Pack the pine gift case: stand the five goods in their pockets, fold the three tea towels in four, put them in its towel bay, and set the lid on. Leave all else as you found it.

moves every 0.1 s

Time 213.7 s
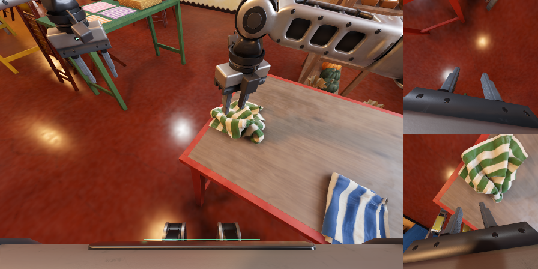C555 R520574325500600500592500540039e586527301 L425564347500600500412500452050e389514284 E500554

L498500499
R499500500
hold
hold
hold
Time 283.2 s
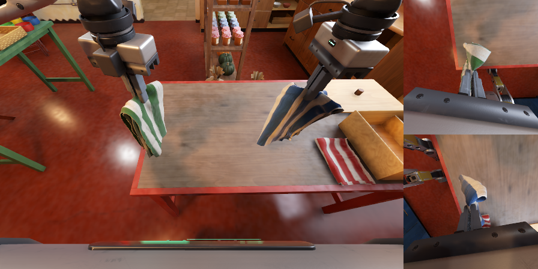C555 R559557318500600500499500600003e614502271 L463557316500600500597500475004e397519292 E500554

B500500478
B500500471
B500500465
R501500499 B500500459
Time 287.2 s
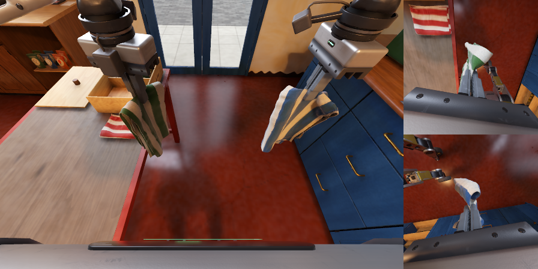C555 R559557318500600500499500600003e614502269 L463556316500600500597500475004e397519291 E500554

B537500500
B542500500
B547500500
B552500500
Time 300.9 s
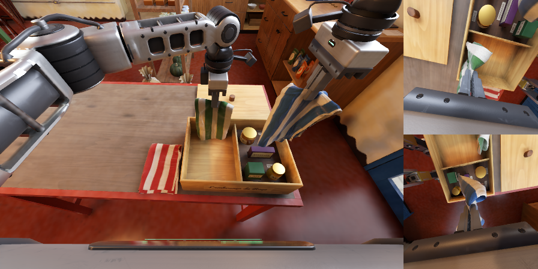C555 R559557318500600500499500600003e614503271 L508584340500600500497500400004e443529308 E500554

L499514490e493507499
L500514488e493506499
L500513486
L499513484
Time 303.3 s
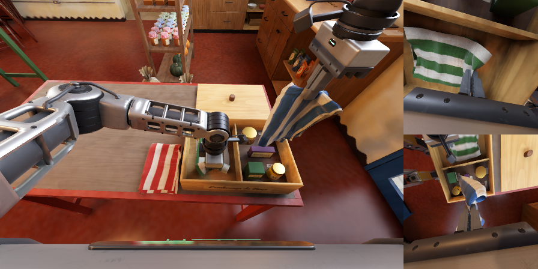C555 R559556318500600500499500600003e614502271 L507624305500600500497500400004e437551303 E500554

L500507496
L500504498
L500503499
hold
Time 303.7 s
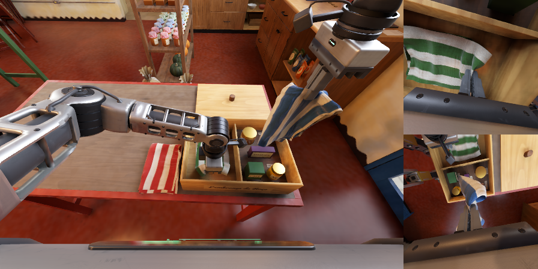C555 R559556318500600500499500600003e614502271 L507627304500600500497500400004e437553303 E500554

hold
hold
L500500498500500500509
L500500496500500500518
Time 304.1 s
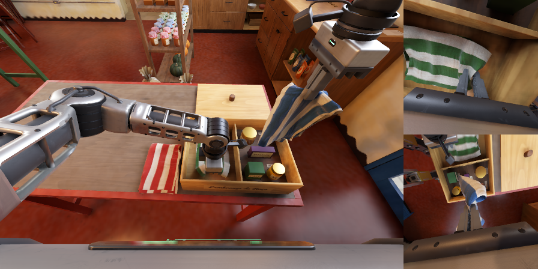C555 R559556318500600500499500600003e614502271 L507627303500600500497500400022e437553302 E500554

L499500495
L499500494500500500508
L500500492
L500500492
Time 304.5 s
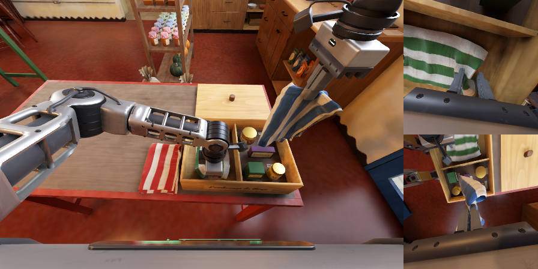C555 R559556318500600500499500600003e614502271 L506627300500600500497500400030e437553302 E500554

L500500492
L499500493
L499501495
L500500497
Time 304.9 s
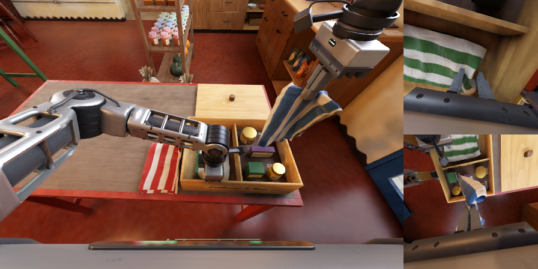C555 R559556318500600500499500600003e614502271 L506627298500600500497500400030e437554302 E500554

L500497499
L500494500
L500489501
L500484501
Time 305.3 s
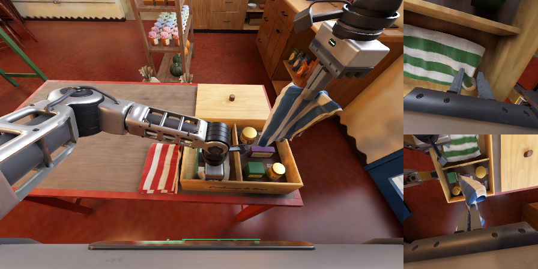C555 R559556318500600500499500600003e614502271 L506623298500600500497500400030e436553302 E500554

L500478501
L500474501
L500472502
L500470502e498482505
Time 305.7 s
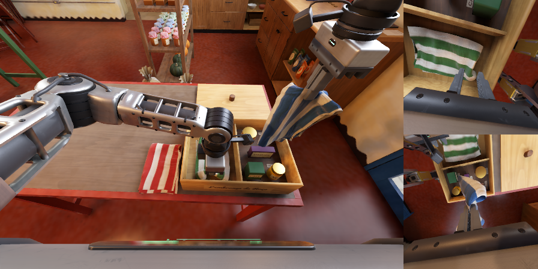C555 R559556318500600500499500600003e614502271 L506612298500600500497500400030e435547304 E500554

L498472502e496481505
L494475504500500500503
L488480506
L481485509500500500503
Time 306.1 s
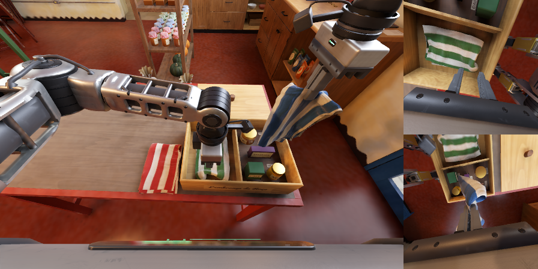C555 R559556318500600500499500600003e614502271 L502602300500600500497500400034e432540306 E500554

L474491512
L469495515500500500503
L465499516
L463500516499501500503
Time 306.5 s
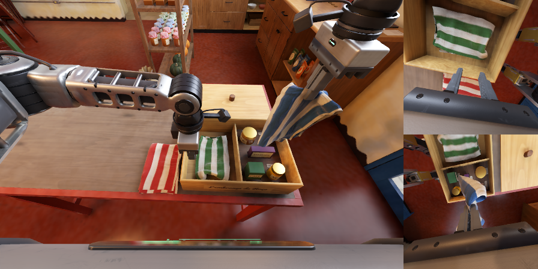C555 R559556318500600500499500600003e614502271 L488600307500600500497500400040e418538303 E500554

L462501517
L462501517500500501503
L462500517
L463500517
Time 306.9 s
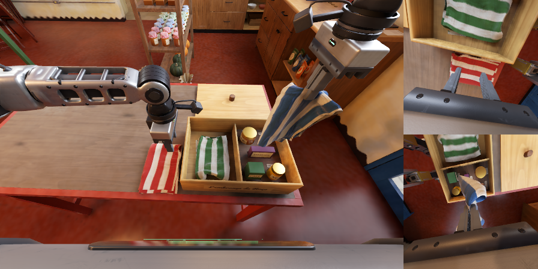C555 R559556318500600500499500600003e614502271 L471600314500600500496500400043e404536296 E500554

L464501517
L466501516500500500504e478493485
L471500513
L477500510
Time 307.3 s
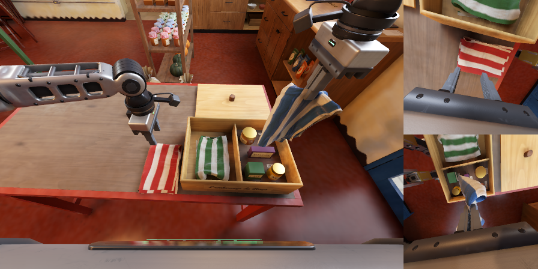C555 R559557318500600500499500600003e614502271 L458600321500600500496500400047e394534290 E500554

L484501507
L490501505
L496500502
hold
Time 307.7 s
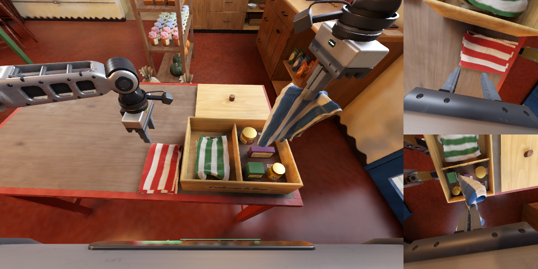C555 R559557318500600500499500600003e614502271 L454600322500600500496500400047e392534288 E500554

hold
R498500499 L500501500
R495500499 L500503501
R490500498 L501505501
R486500496 L502507502499500500500
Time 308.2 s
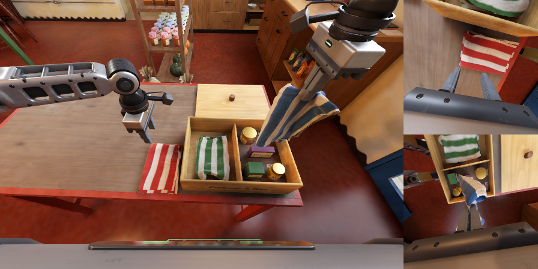C555 R558557318500600500499500600003e613502272 L454601323500600500496500400047e392534288 E500554

R482499495500501500500 L502509503
R478499494 L503511503498500500500
R474499492 L504513504498500500500
R471500492 L504515504498500500500
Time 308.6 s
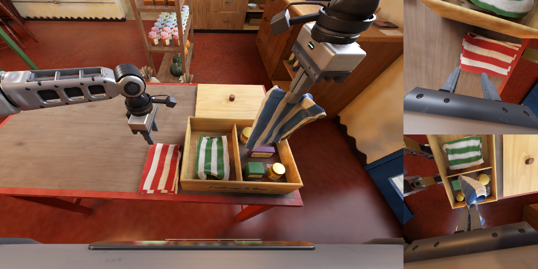C555 R548556315500600500500500600003e609499276 L455606324500600497496497400047e395537290 E500554

R470500492500501500500e483489514 L504515504498500500500
R470499492e482488513 L503515505498500500500
R471499492e481489513 L504515505498500500500
R471499492500501501500 L504515504498500500500
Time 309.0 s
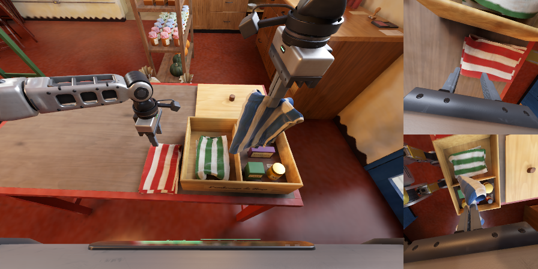C555 R535556312501600500501500600003e600495283 L457613326500600494496494400047e398540292 E500554

R471499492 L504515504498500500500
R471500492 L503515504
R472501492 L503514503499500500500
R474502492500501500500 L502515502499500500500
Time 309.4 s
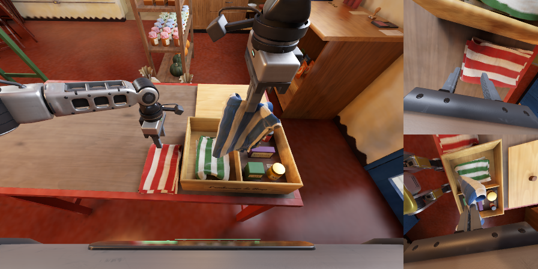C555 R522556308500600500502500600003e591492288 L459620328500600491496491400047e402544293 E500554

R477504493e479493509 L502515502499500500500
R479506494 L501515502
R482507494 L500514501
R484508494 L500513500
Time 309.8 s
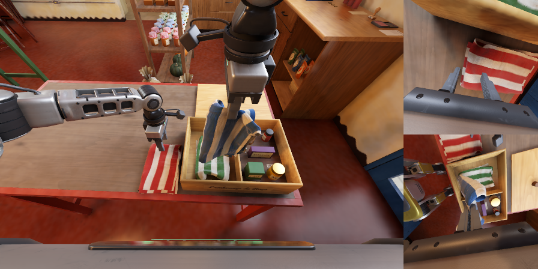C555 R513559305500600500504500600003e583490292 L459626328500599490496490401047e404547294 E500554

R487510494 L501511500
R489511495 L500510500
R491511494 L500508500
R493512493 L500506500
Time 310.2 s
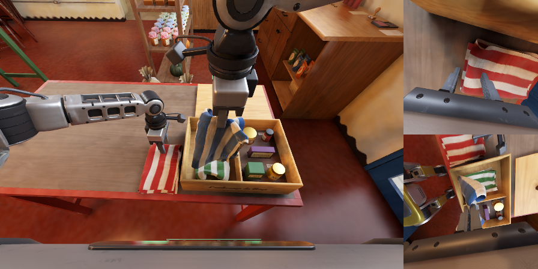C555 R508563302500600500503500600003e577491295 L459631328500600490496490401047e406549294 E500554

R496513493 L500504500
R497513493 L500503500
R499513492e495501502 L500502500
R499513492e496500501 L500501500
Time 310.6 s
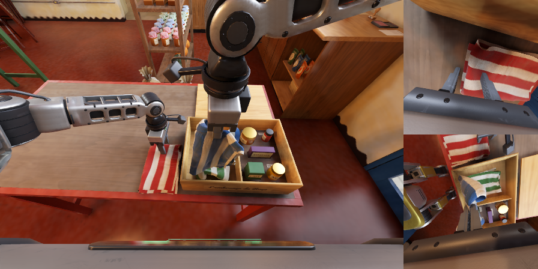C555 R506569299500600500503500600003e575492297 L459632328500600490496490401047e406550294 E500554

R500512493 Le501497502
R500511493
R500509494
R500507495
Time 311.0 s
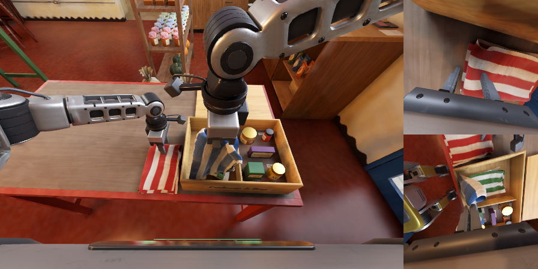C555 R506574296500600500504500600003e574493298 L459632328500600490496490401047e406549294 E500554

R500505497
R500503499
hold
hold
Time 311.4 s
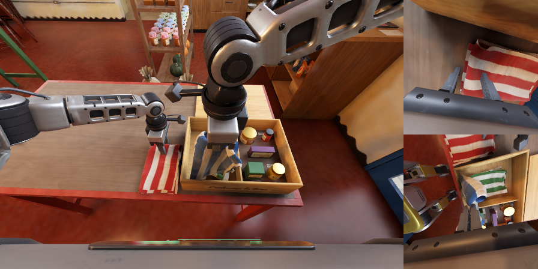C555 R506575295500600500503500600003e573494298 L459632328500600490496490401047e406549294 E500554

hold
hold
hold
hold
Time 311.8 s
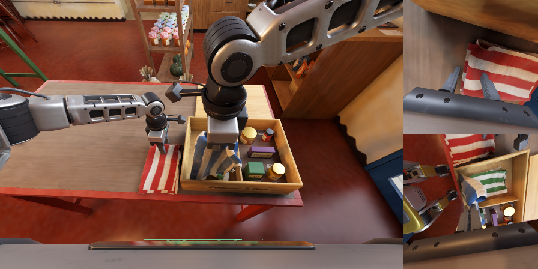C555 R506575295500600500503500600003e573494298 L459632328500600490496490401047e406549294 E500554

hold
R500501500 L500501500
R500503501 L500501500500500500496
R500506501 L500501499499500500500
R500508502 L500501498498500500496
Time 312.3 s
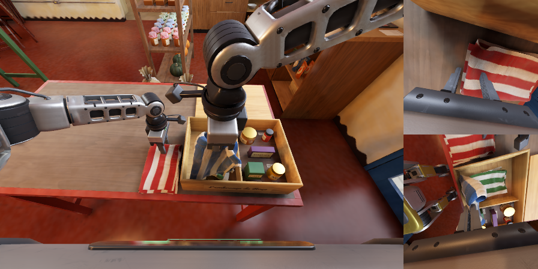C555 R506577296500600500503500600003e573494299 L459632328500599490496490401044e406549294 E500554

R500510504 L500501497
R500512506 L500501496498500500495
R500513507 L500501496
R501513509 L500501497498500500493
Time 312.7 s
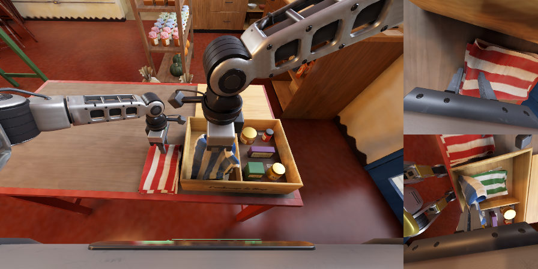C555 R506582298500600500503500600003e572498300 L459632327500599488497488401035e406549294 E500554

R501513511 L500501496497500500500
R500513513 L500501496497500500496
R500513514 L500501496497500500500
R501514515 L500501497497500500496
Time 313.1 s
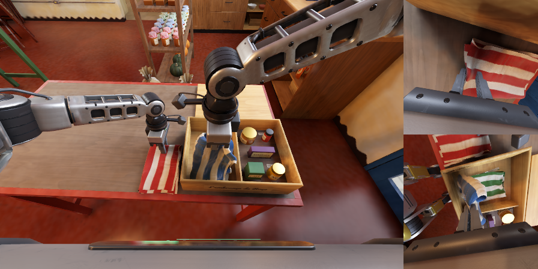C555 R506588303500600500503500600003e572502302 L459632326500599485496485401024e407550294 E500554

R501514516 L500501497497500500500
R500514516e496507503 L500501497496500500494
R500514516 L500501496495500500500
R501515516 L499501497495500500493
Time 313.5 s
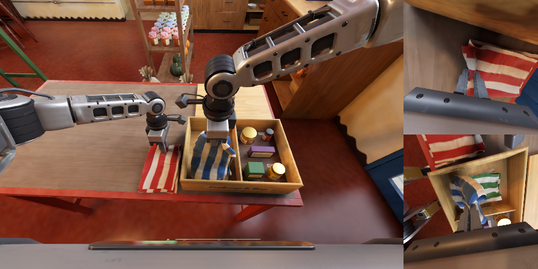C555 R507594310500600500503500600003e570506303 L459632325500598479496479402014e408550295 E500554

R501517516 L499501496496500500493
R501517516 L500500495497500500500
R500517515
R500518515 L500500499
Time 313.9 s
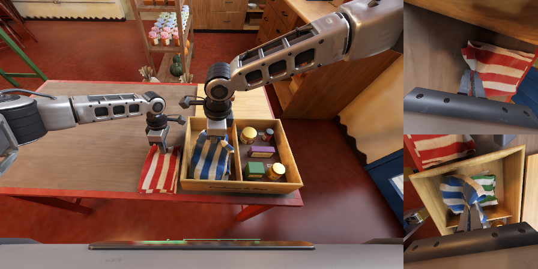C555 R507601317500600500503500600003e569512305 L459632323499597474497474403006e408550295 E500554

R501518514
R501518514
R500518513
R500518512e494510502
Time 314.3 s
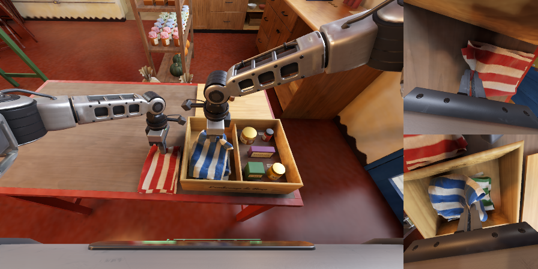C555 R507608323500600500503500600003e567518306 L459632323499597474497474403006e408550295 E500554

R500517511
R501516510
R500516510
R500516509
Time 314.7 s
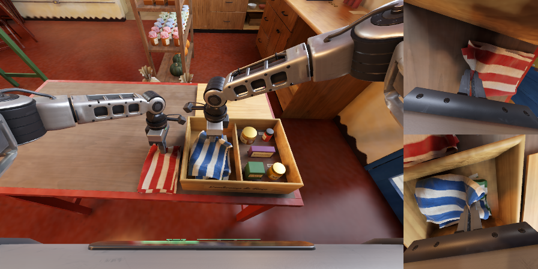C555 R507616328500600500503500600003e565523307 L459631323499597475497475403006e408550295 E500554

R500514507
R501512506
R501510505
R500508504
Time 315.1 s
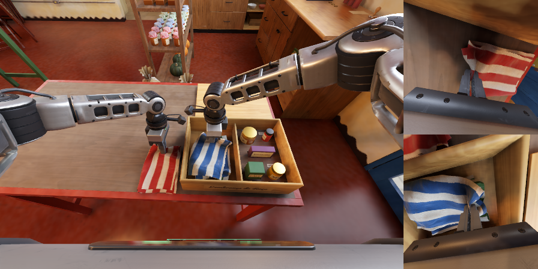C555 R508622331500600500504500600003e563527307 L459631323500597475497475403006e408550295 E500554

R499506502
R500504501
R500502501
hold
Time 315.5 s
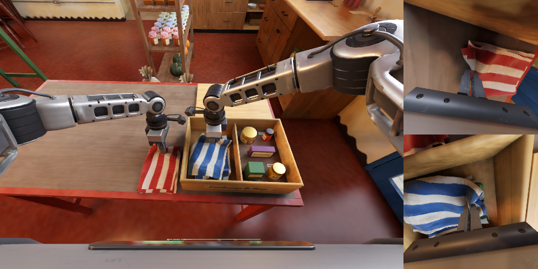C555 R508624332500600500503500600003e563529307 L459631323500597475497475403006e408550295 E500554

hold
hold
R498500501
R496501501
R495502502
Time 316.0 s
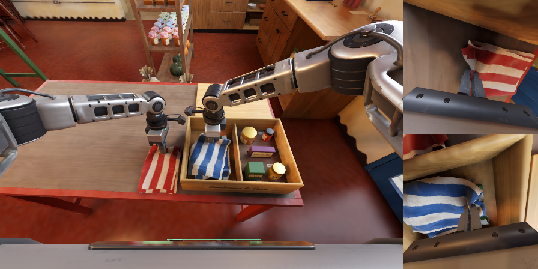C555 R507624332500600500503500600003e562529308 L459631323500597475497475403006e408550295 E500554

R496502502500500500510
R498501503
R499500504500500500518
R500500505
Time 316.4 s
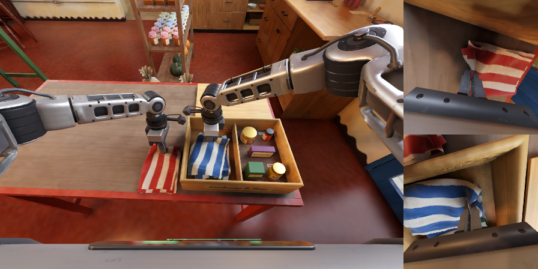C555 R506624333500600500504500600009e560530308 L459631323500597475497475403006e408550295 E500554

R500500505500500500518
R500500506
R500500506
R501501505e498500500
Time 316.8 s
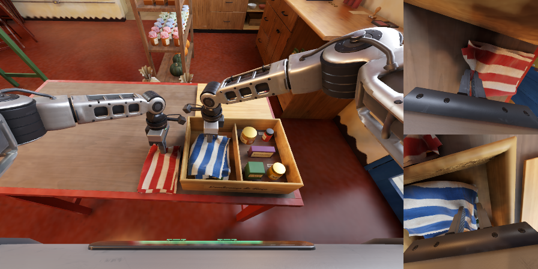C555 R505624336500600500504500600027e560531308 L459631323500597475497475403006e408550295 E500554

R501500504e498497500
R500500503
R500499502
R500497501
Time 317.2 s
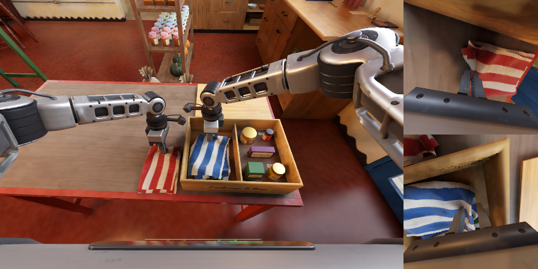C555 R506625337500600500504500600027e559531308 L459632323500597475497475403006e408550295 E500554

R500494500
R500489500
R500484499
R500479499
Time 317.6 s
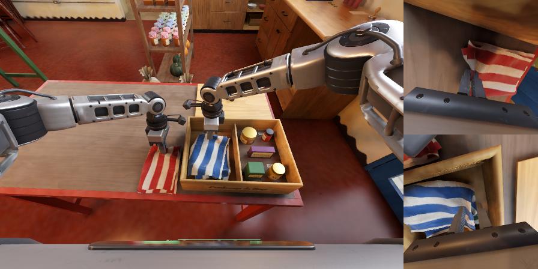C555 R506620337500600500504500600027e560528308 L459632323500597474497474403006e408550295 E500554

R500474499
R500471499
R501471498e505481499
R502472497e506480498
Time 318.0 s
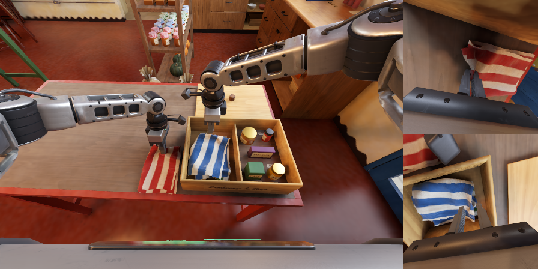C555 R506610337500600500504500600027e563521307 L459632323500597475497475403006e408550295 E500554

R505473497e509482497
R510477495e513485496
R516481493e518485494
R523485491
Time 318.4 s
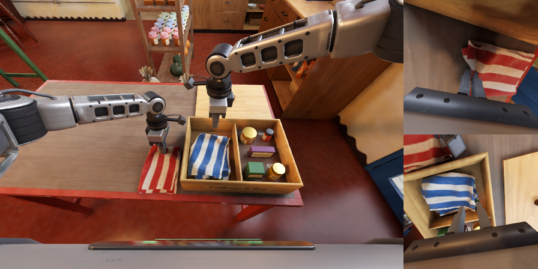C555 R510598334500600500504500600027e569513305 L459632323500597474497474403006e408550295 E500554

R527488490
R531490489
R533491488
R533492487e531491484
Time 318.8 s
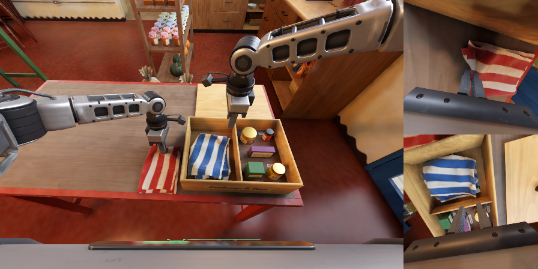C555 R521593330500600500504500600027e583509300 L459632323500597475497475403006e408550295 E500554

R532492488e529491483
R531492488e528493482
R530493489
R526494491
